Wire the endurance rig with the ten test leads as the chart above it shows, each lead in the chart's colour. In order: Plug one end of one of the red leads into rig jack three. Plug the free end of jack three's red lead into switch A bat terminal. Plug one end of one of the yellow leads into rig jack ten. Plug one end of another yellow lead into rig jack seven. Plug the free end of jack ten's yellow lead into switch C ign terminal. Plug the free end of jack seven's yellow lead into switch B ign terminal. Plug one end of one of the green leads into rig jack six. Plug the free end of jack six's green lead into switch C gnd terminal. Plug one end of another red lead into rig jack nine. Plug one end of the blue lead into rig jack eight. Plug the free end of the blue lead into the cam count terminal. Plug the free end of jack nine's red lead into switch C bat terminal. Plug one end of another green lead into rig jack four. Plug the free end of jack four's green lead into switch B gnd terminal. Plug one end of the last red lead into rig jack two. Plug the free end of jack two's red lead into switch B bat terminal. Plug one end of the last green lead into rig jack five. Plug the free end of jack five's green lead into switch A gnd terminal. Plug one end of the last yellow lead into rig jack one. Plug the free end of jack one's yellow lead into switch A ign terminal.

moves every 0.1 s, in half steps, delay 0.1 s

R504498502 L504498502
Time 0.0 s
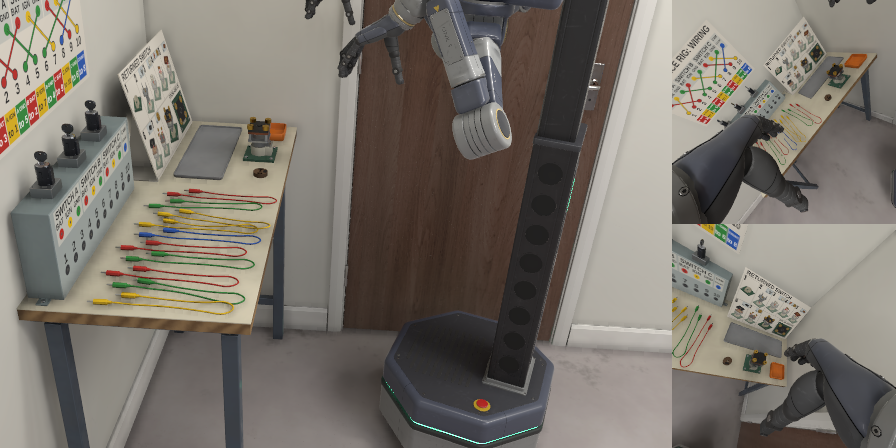C530 R501612707500600500407500537096t515488623i521606624m504606625r487607622l472604602e578614678 L526620619500600500593500462096t515512623i521394624m504394625r487393622l472396602e578629571

Rm500498500
Ri498500500m500481499r500489501l500498501
Ri496500500m500456485r500458494l502476507
Ri495500500m502446462r502437467l506446496
Rm502461457r503451448l507440468
Ri498500500m502484471l505464455
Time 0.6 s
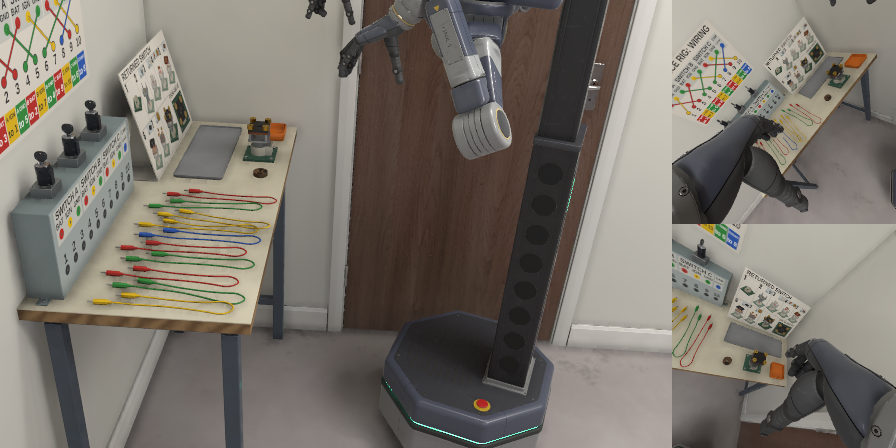C530 R501612707500600500407500537075t515488623i517605624m505552598r489548601l476560605e578614678 L526619619500600500593500462096t515512623i521394624m504394625r487393622l472396602e578629571

Rl501490466
Rm500499494l500501485
Rm500500495r500500498
Rr500501496l500501497 B501501502
Rr500501496 B505504508
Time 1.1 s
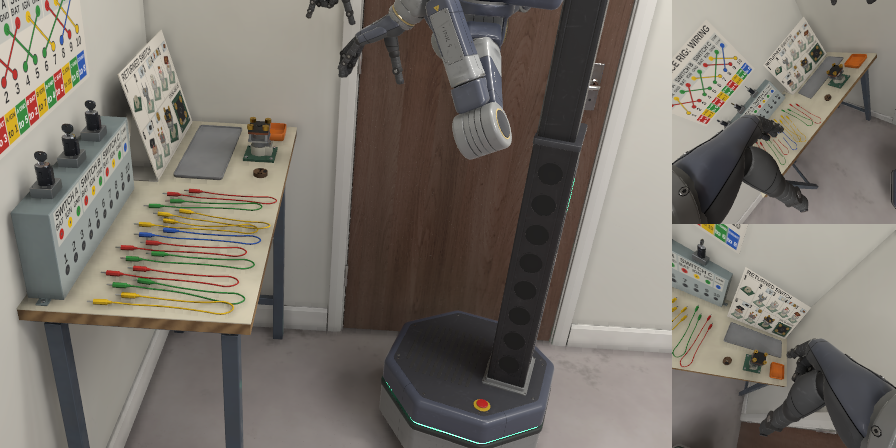C530 R501612707500600500407500537072t515488623i515606624m506544575r490539569l479539561e578614678 L526619619500600500593500462096t515512623i521394624m504394625r487393622l472396602e578629571

Rr500500498 B510509515
Rr500500499 B514514523
B518519531
B523523538
R501500498 B527527544
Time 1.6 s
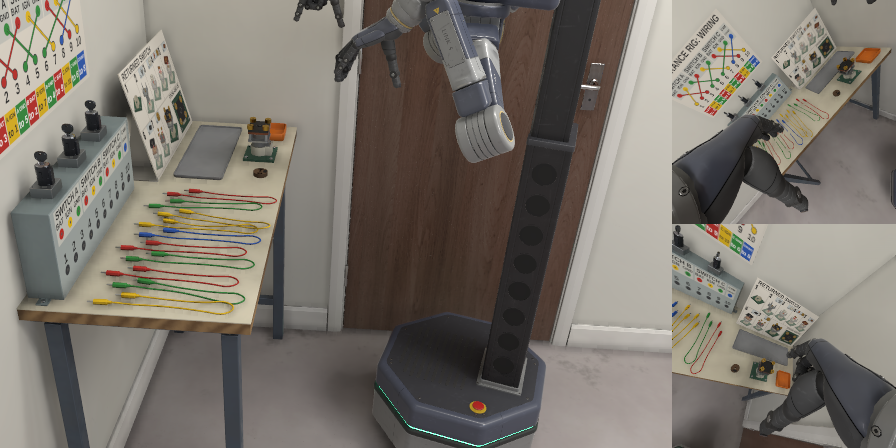C530 R490612693500600500404500529072t515488623i515606624m506544574r490540566l478539559e567614668 L522619607500600500595500470096t515512623i521394624m504394625r487393622l472396602e578629562

B530530551
B533534557
B537538562
B539541567
B541544571
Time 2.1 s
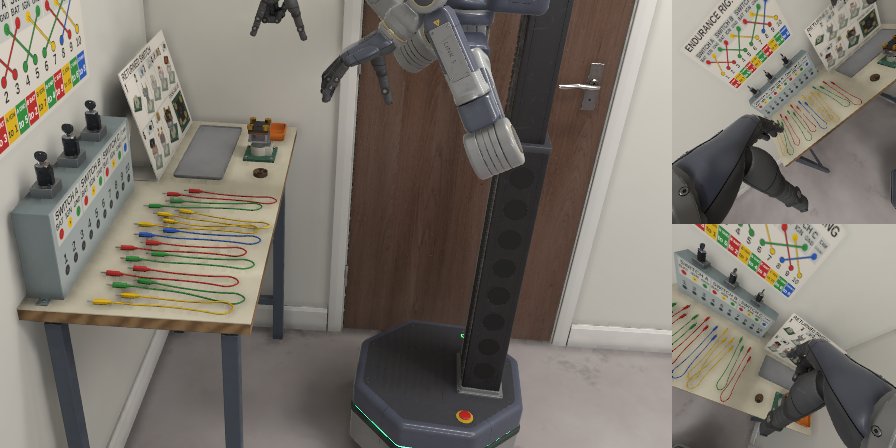C530 R467612654500600500400500508072t515488623i515606624m506544574r490540566l478539559e547614644 L516619576500600500600500491096t515512623i521394624m504394625r487393622l472396602e581629543

B543546575
B545548578
B546550580
B547551581
B548551582
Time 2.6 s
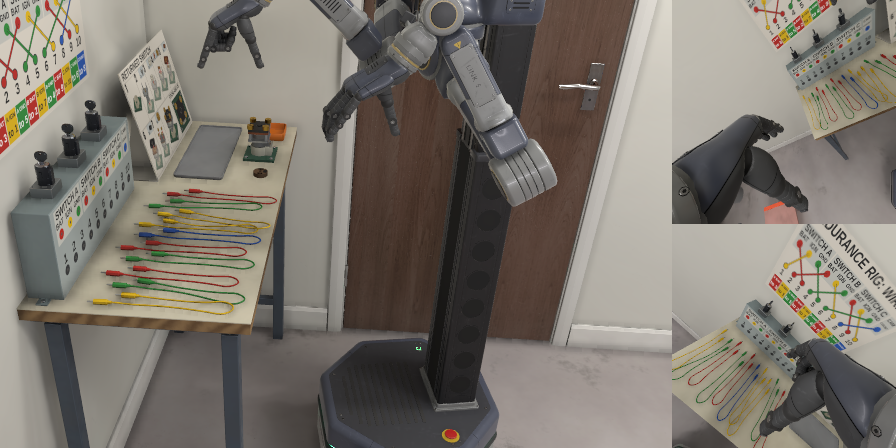C530 R450613592500600500402500479072t515488623i515606624m506544574r490540566l478539559e529614606 L520619532500600500598500521096t515512623i521394624m504394625r487393622l472396602e591629519

B548551583
B547550582
B546549580
B545548578
B543547575
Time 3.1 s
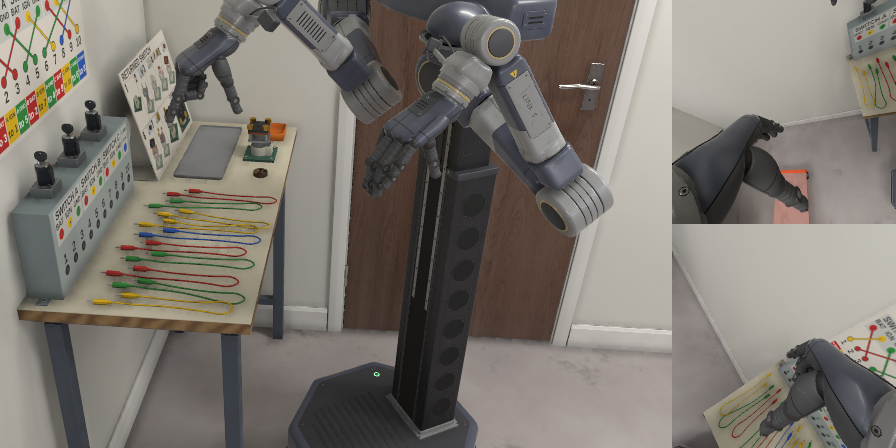C530 R452613524500600500414500450072t515488623i515606624m506544574r490540566l478539559e523614562 L537620489500600500587500550096t515512623i521394624m504394625r487393622l472396602e609629499

B541544571
B539541567
B537538563
B534535558
B530531551
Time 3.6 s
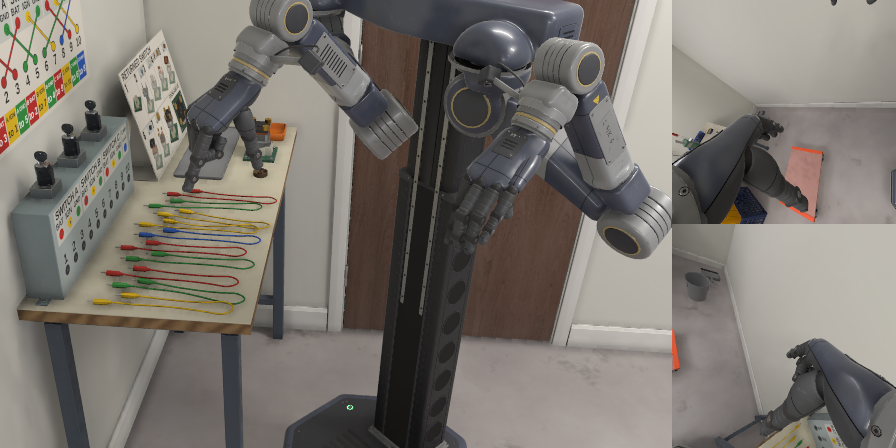C530 R471613470500600500429500429072t515488623i515606624m506544574r490540566l478539559e529614527 L562620458500600500571500571096t515512623i521394624m504394625r487393622l472396602e628629487

B526527545
B523523538
B519518531
B515514524
B510510516
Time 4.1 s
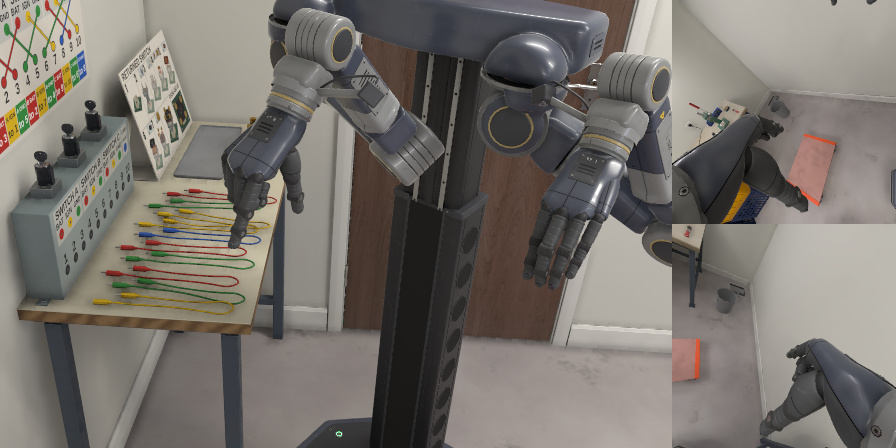C530 R488613442500600500441500419072t515488623i515606624m506544574r490540566l478539559e535614509 L579620444500600500559500580096t515512623i521394624m504394625r487393622l472396602e639629483

B505505508
hold
hold
hold
hold
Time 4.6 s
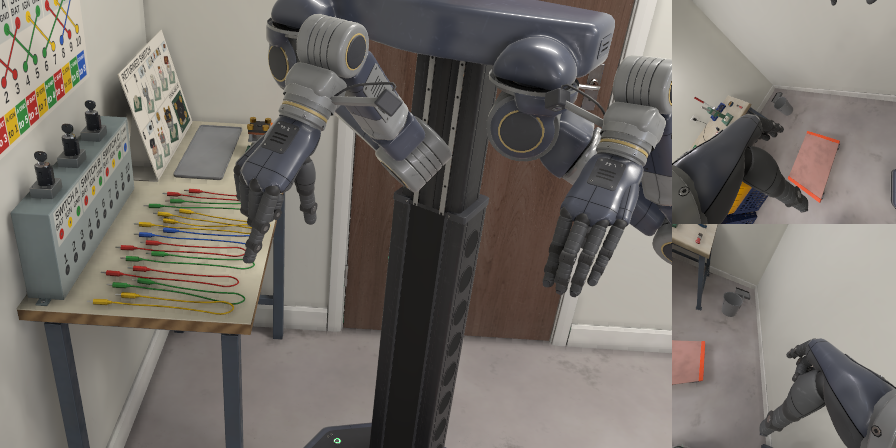C530 R490612439500600500443500418072t515488623i515606624m506544574r490540566l478539559e536614507 L582619443500600500558500582096t515512623i521394624m504394625r487393622l472396602e640629482

hold
hold
hold
hold
R473502516497512501500t500504501i500496501
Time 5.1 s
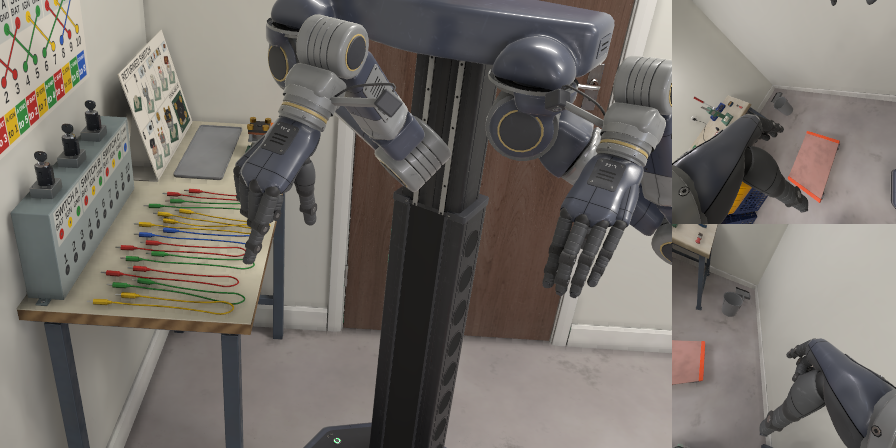C530 R490613438500600500443500418072t515488623i515606624m506544574r490540566l478539559e536614507 L582620442500600500558500582096t515512623i521394624m504394625r487393622l472396602e640629482

R444508527496524500500t500512502i500489502
R422514537496530500500t500511501i500487501
R412518543496530500500t500511499i500487495e479522493
R410520549495530502500t500509494i500489490e479520493
R411520550495528502500t500511487i501488483
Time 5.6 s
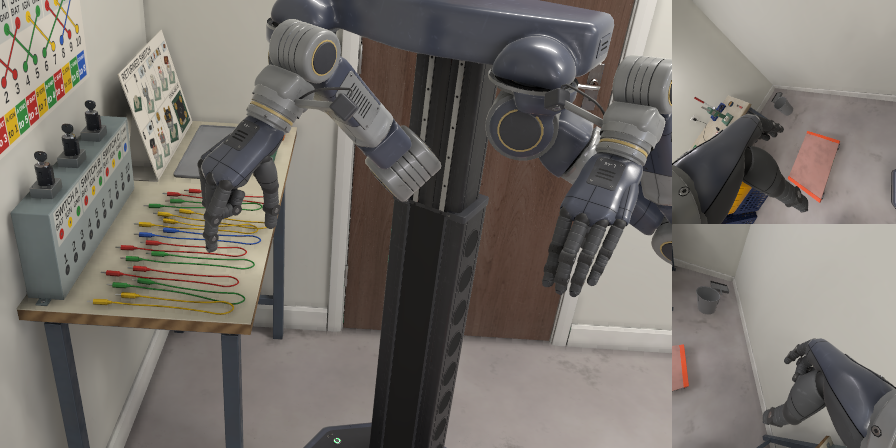C530 R472616446499600496425497434048t515503624i515587622m506544574r490540566l478539559e531619505 L582620442500600500558500582096t515512623i521394624m504394625r487393622l472396602e640629482

R412518552495528502500t501511484i501490487
R412520552497530503500t501511488i501490493
R414520553497530501500t501513494i501490499e469516490
R416520554496528500500i501490500e469512490
R417520557495528502500t501510499i501495500e469512490
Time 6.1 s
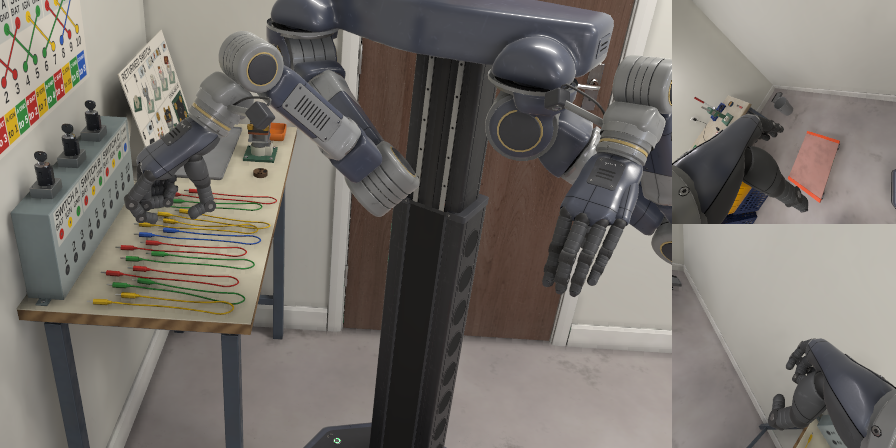C530 R448622459497600493410494457020t517522607i517569608m506544574r490540566l478539559e522624502 L582619442500600500558500582096t515512623i521394624m504394625r487393622l472396602e640629482

R418522559495530502500t500503500
R421524563495530502500t500503498i501493497m500500498r500501498l501500499
R424526564495530502500t500498500i500498500m500500501r500501500l501500500
R428528566495528502500t500502500m500500501r500500501
R433528570496528500500t501505499i501496499m500500499r500499500l500500499e469516497
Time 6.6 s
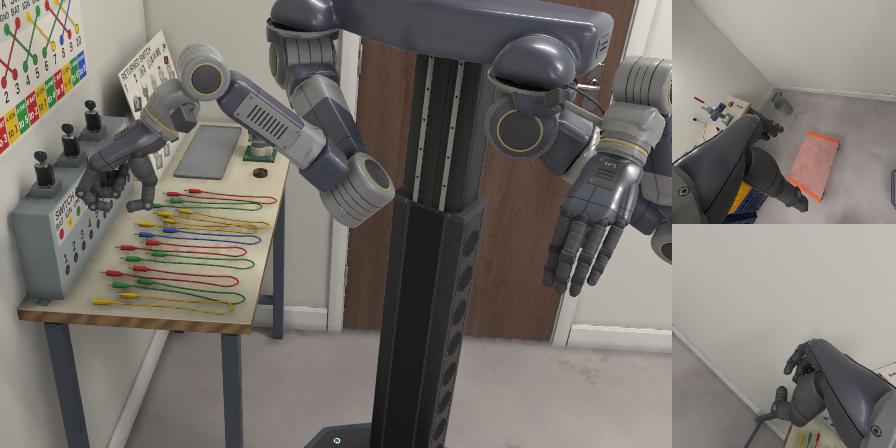C530 R426629475493599489402491484011t517527606i518563607m506543574r490541565l479539559e512629500 L582619442500600500558500582096t515512623i521394624m504394625r487393622l472396602e640629482

R437530575497530501500t500502500i499501500m500501500r500499500l500500501e470514499
R443534577497530503500i499501501m500500501l500500501e472520503
R448536580495530502500i499503501m500500501l500500501
R454538580495528502500r500501500
R459540585495528502500
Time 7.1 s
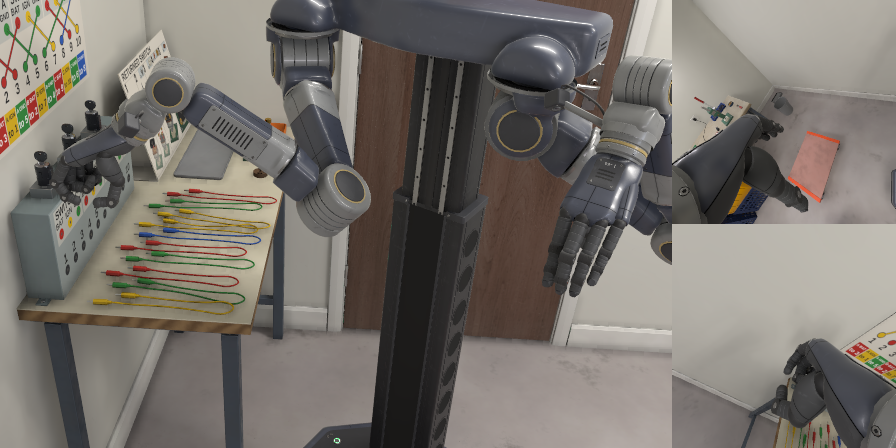C530 R409638495489599487401491512009t517530606i518564608m506544574r490540566l479539560e504634500 L582619442500600500558500582096t515512623i521394624m504394625r487393622l472396602e640629482

R465542587496530500500
R469542587496530500500
R472542586497530503500
R475542588497530503500e484520515
R480544588496528500500
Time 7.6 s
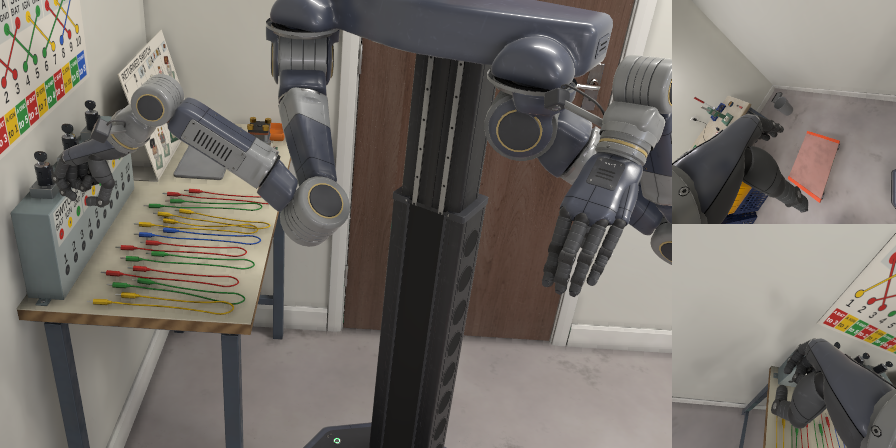C530 R400650518484598487408491539009t517530606i518564608m506544574r490540566l479539560e498641504 L582619442500600500558500582096t515512623i521394624m504394625r487393622l472396602e640629482

R484546587496528500500
R486546588495530502500
R490546590495530502500
R494546590496528500500
R498546587497528501500
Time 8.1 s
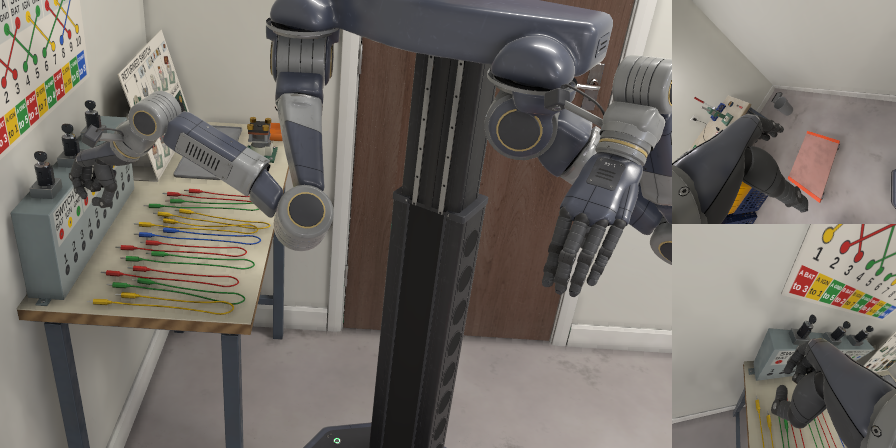C530 R396663542480597487423493563009t517530606i518564608m506544574r490540566l479539560e493647509 L582619442500600500558500582096t515512623i521394624m504394625r487393622l472396602e640629482

R502548587497530501500e487514514
R507548587495530502500e488512512
R510548588495530502500e487514514
R516550586496528500500e487514514
R518550585496528500500
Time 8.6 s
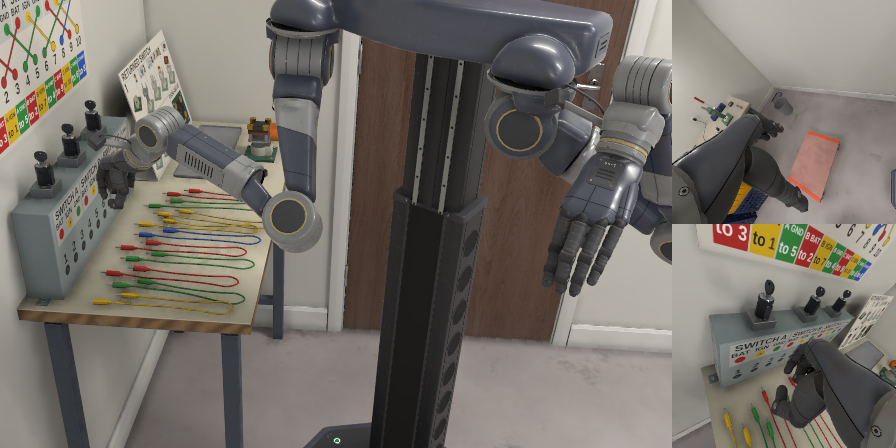C530 R397676565476596489443495582009t517530606i518564608m506544574r490540566l479539560e489651513 L582619442500600500558500582096t515512623i521394624m504394625r487393622l472396602e640629482

R520552582496530500500
R521554578497530501500
R522558572497530501500
R522564563496528500500
R512570545497520501500
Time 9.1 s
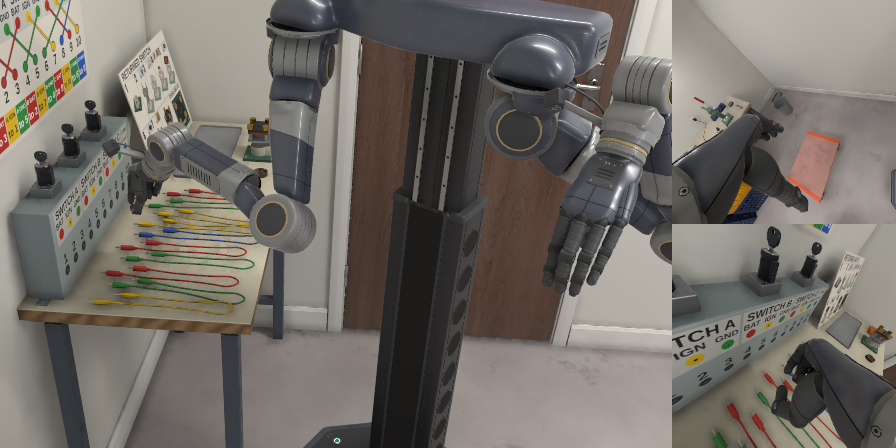C530 R402691586472596492468499595009t517530606i518564608m506544574r490540566l479539560e484654516 L582619442500600500558500582096t515512623i521394624m504394625r487393622l472396602e640629482

R502572529499510502500
R498570514500504500500
R495562506
R495544502
R497524501
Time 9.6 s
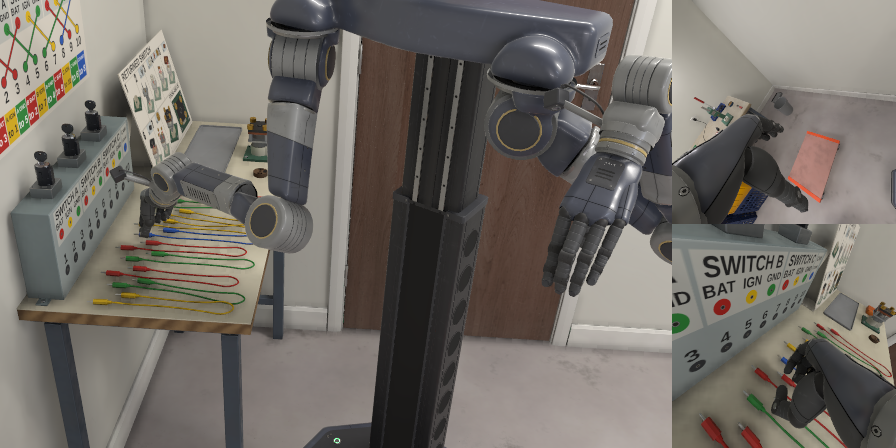C530 R402710591472596493475500597009t517530606i518564608m506544574r490540566l479539560e484656519 L581619442500600500558500582096t515512623i521394624m504394625r487393622l472396602e640629482

R499510502
hold
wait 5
R500500504
hold
hold
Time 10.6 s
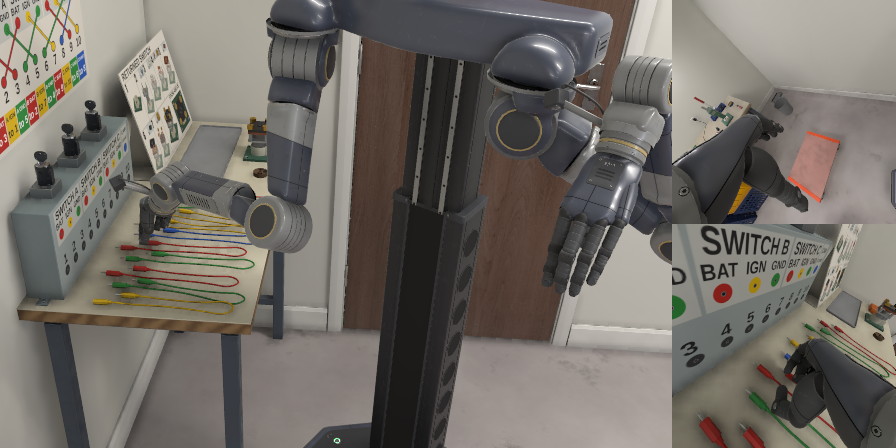C530 R402712592472596493475500597009t517530606i518564608m506544574r490540566l479539560e483657520 L581619442500600500558500582096t515512623i521394624m504394625r487393622l472396602e640629482

hold
R495510506t500501500i500498500
R487522509498502499500t501507498i501494498m500500498r500500498l500500498
R483532514497504501500t500502499i500498499m500500499r499500500l500500499
R481538513t501507497i501494497m500500498r500500498l500500498
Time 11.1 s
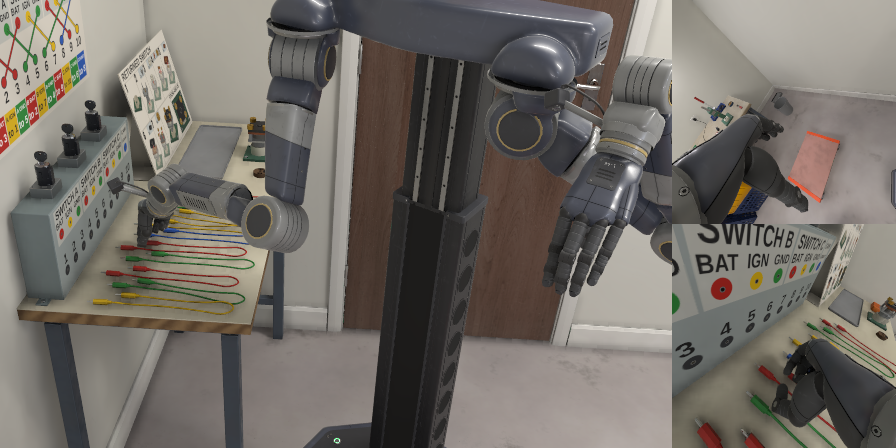C530 R399716593472596492476501597003t518534605i518561607m506544573r490540565l479539559e481658522 L582619442500600500558500582096t515512623i521394624m504394625r487393622l472396602e640629482

R486536511500502500500t500498501i500500501m500500501r500500501l500500501
R493530506500502500500t501503499i501495499m500500499r500500499l500500499
R497522503t499497502i499502502m500500502r500500502l500500501
R499514502
hold
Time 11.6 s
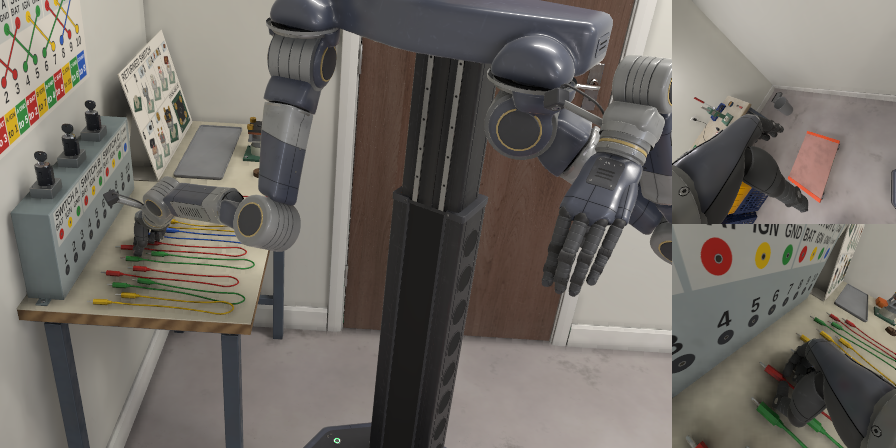C530 R397722595471596493477500597002t518534605i518559607m506543574r490540565l478539559e478659524 L582619442500600500558500582096t515512623i521394624m504394625r487393622l472396602e640629482

Ri500502501
hold
Ri500502501
Rt500498502
Ri499502501r500500502
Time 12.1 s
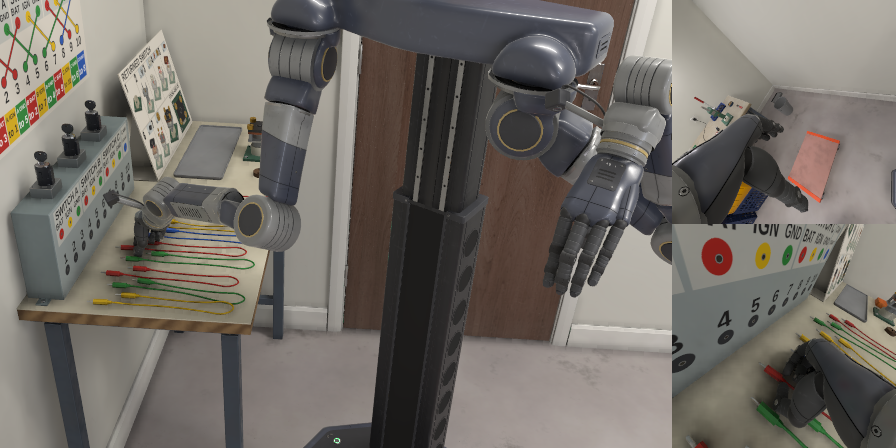C530 R397722595471596494477500597003t518534606i518560608m506543574r490540566l478539559e478659524 L582620442500600500558500582096t515512623i521394624m504394625r487393622l472396602e640629482

Rt500501502i500499501r500500501
R500512500t500504501i500496501
Ri500495500
Ri501495500
Ri501495500
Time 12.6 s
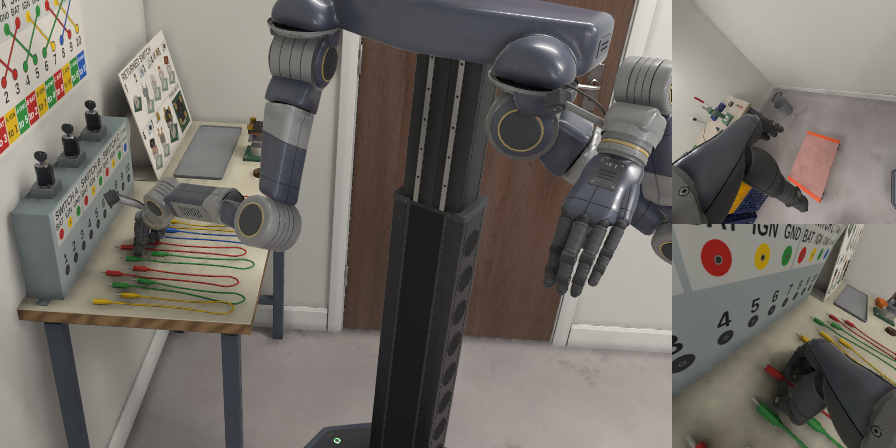C530 R397722595471595494477500597000t518537606i519557608m506543574r490540566l478539559e478659524 L582620442500600500558500582096t515512623i521394624m504394625r487393622l472396602e640629482

Rt499499500i500497500
Rt500499499i500499499r500500499
Rt500503498i501496498m500500497r500500497l501500498
Rt500506497i501494497r500500497
Rm500500497r500500497l501501497
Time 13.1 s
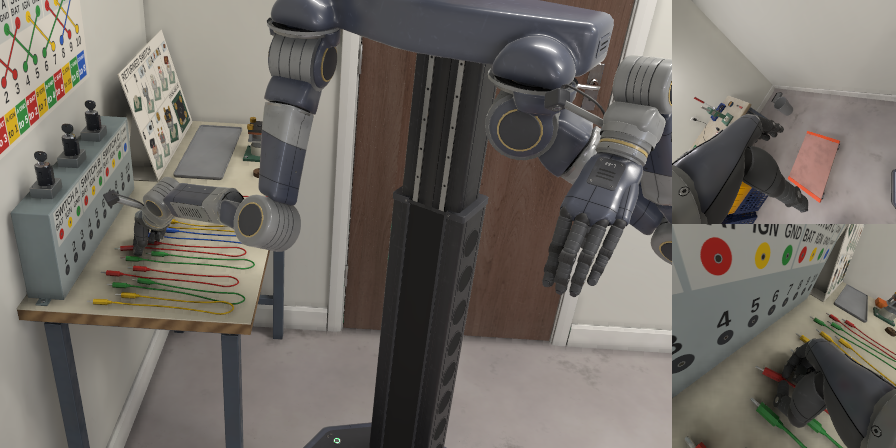C530 R397722595471596494477500597000t518537605i519554607m506543572r490540563l479539558e478659524 L582619442500600500558500582096t515512623i521394624m504394625r487393622l472396602e640629482

Rm500500497r500500497
Rm500500497r500500497l501500498
Rm500500497r500500497l500500498
hold
Rm500500497r500501497l500500498
